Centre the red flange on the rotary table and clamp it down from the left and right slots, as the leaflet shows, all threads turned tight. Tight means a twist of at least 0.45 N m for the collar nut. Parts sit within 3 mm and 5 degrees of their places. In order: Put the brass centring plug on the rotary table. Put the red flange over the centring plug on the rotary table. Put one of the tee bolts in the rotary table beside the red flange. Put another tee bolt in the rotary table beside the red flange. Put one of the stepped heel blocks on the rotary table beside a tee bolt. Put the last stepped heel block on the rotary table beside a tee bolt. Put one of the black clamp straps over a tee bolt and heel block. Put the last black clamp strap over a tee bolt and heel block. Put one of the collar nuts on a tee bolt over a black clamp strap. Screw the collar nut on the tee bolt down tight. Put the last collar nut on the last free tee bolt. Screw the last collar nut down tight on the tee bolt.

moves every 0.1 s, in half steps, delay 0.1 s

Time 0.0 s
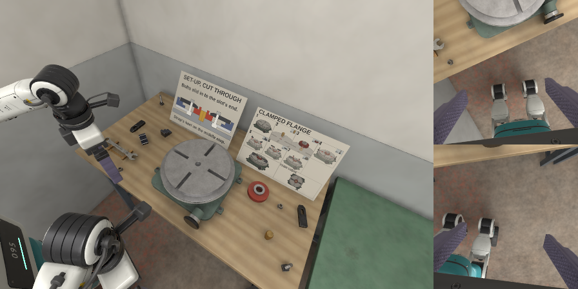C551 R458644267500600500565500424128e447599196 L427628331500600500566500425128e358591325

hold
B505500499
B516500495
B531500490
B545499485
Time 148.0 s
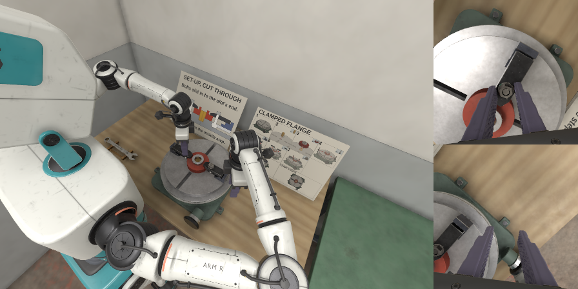C551 R525666332500600500503500400041e536612259 L475679385500600501482499598029e407607415

L500500500500384500500
L500500500500384500500
L500500500500384500500
L500498500500384500500
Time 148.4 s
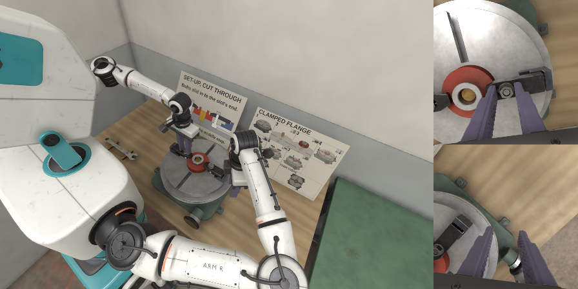C551 R525666332500600500503500400041e536612259 L476679384500600500413500549029e407603414

L500500500501384498500
L500500500501384498500
L500500500500392500471
L500500500500432500500
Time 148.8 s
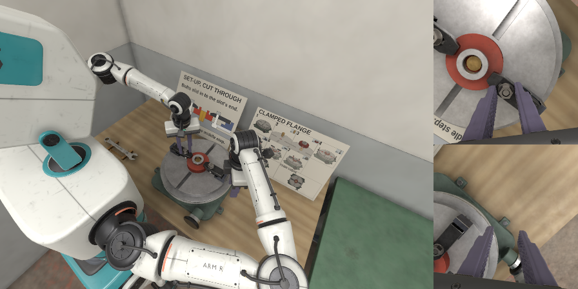C551 R525666332500600500503500400041e536612259 L476679384500600501406500466029e407599413

L500500500500474500500
L500500500
hold
hold
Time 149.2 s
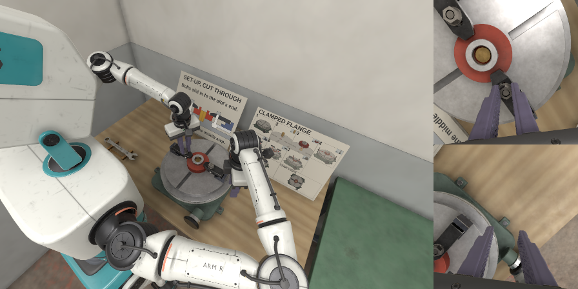C551 R525666332500600500503500400041e536612259 L476679384500600501415500447018e407598412

hold
hold
L500500500500550500500
L500500500499598502500
L500500500499616502500
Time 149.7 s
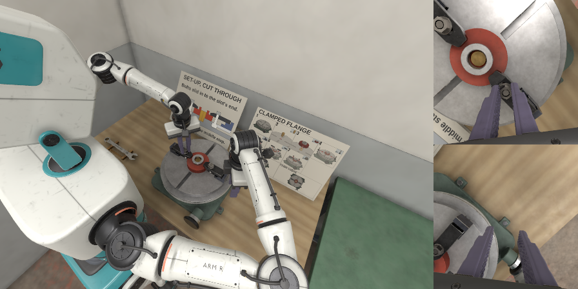C551 R525666332500600500503500400041e536612259 L476679384500600500404500470018e407599412

L500500500500616500500e498514506
L500500500500618500500
L502500501500618500500
L502500501500618500500
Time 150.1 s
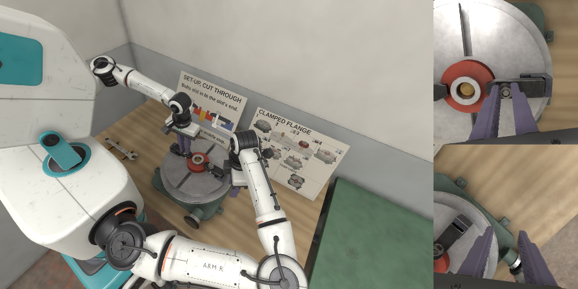C551 R525666332500600500503500400041e536612259 L475679384499600500416499554018e407602414

L502500501499618497500
L502500501499618497500
L503500499500618500500
L503500499500618500500
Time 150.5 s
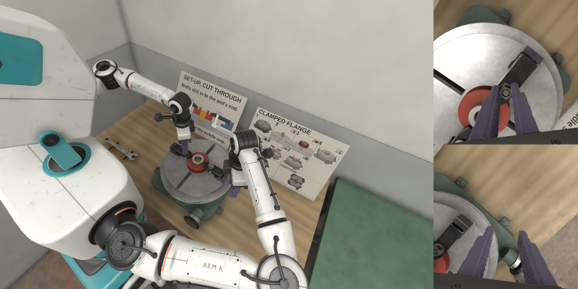C551 R524666332500600500503500400041e536612259 L475679385499600500488499599018e407607415

L503500499498616499500
L501502498498618499500e498508503
L502500497498618499500
L502500497500618500500
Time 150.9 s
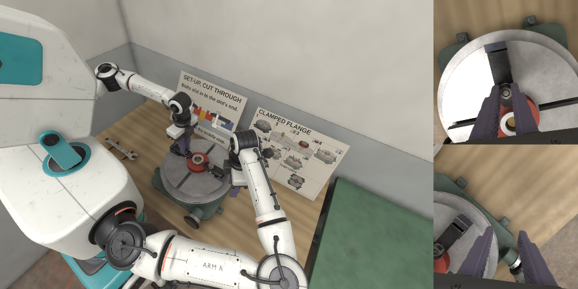C551 R524666332500600500503500400041e536612259 L475679385499600500569500572018e407609416

L502502497500618500500
L500500496500618500500
L500500496500610500500
L500500496499572502500
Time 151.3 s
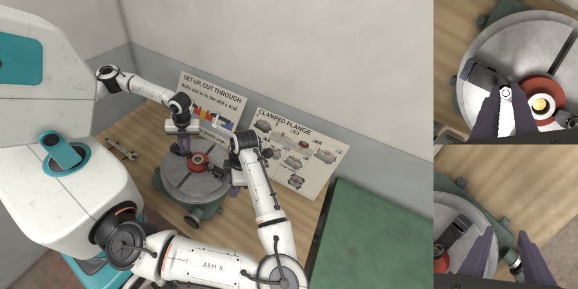C551 R525666332500600500503500400041e536612259 L475679385500600501600500495018e407612416

hold
hold
L500500496498506499500
hold
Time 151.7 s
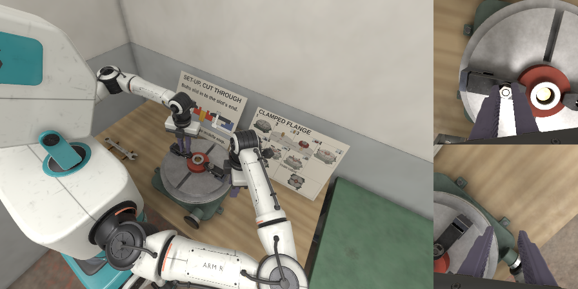C551 R525666332500600500503500400041e537612259 L475679385500600501597501475018e408613416

hold
L500500496500504500522
hold
hold
hold
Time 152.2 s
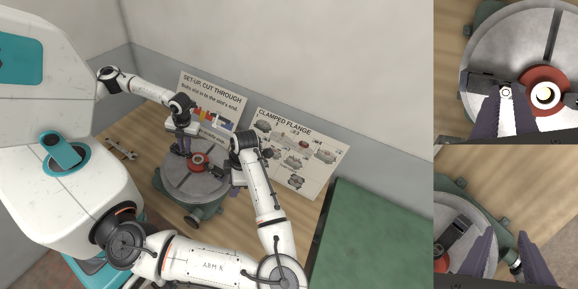C551 R525666332500600500503500400041e536612259 L475679385500600501597500474018e408613416

hold
hold
hold
hold
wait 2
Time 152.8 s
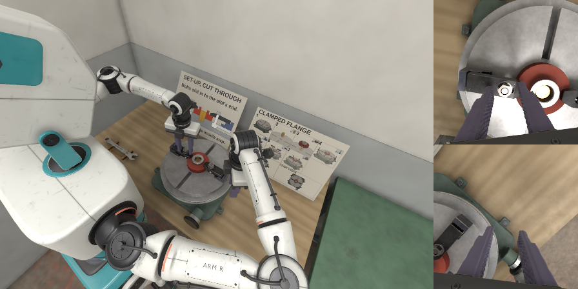C551 R525666332500600500503500400041e536612259 L476679384500600501596500473040e408613416

L500496500
L496466495
L489434484
L474416462
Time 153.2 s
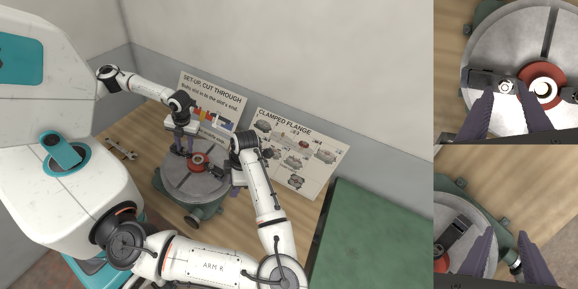C551 R525666332500600500503500400041e536612259 L475674383500600501596500473040e408611416

L461414442
L454420428e491446487
L450432423
L455446433
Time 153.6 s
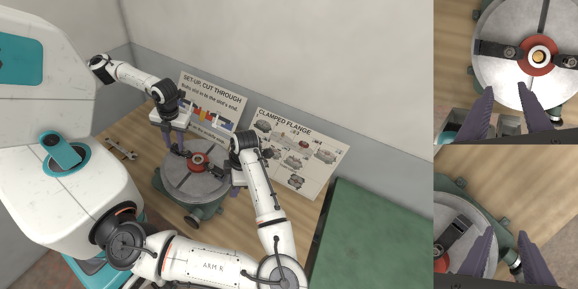C551 R525666332500600500503500400041e536612259 L467656370501600501596500473040e406601414

L466460450
L482480472
hold
L500500500
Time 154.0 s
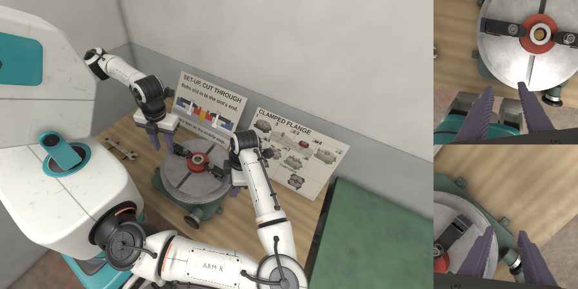C551 R525666332500600500503500400041e537612259 L460649361500600501596500473040e406594411

hold
hold
hold
hold
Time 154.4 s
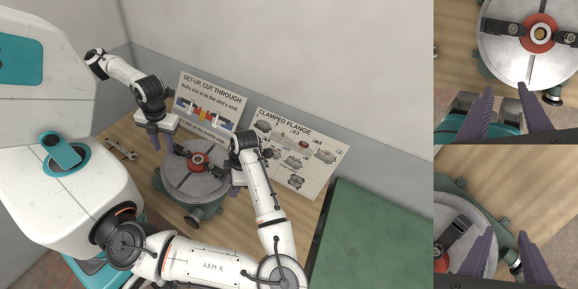C551 R525666332500600500503500400041e537612259 L460649361500600501596500473040e406594411

hold
hold
hold
hold
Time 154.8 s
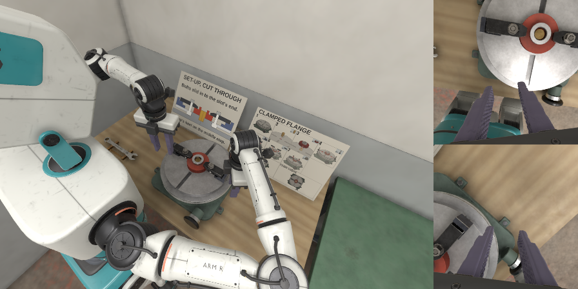C551 R525666332500600500503500400041e536612259 L461649361500600501596500473040e406594411

done
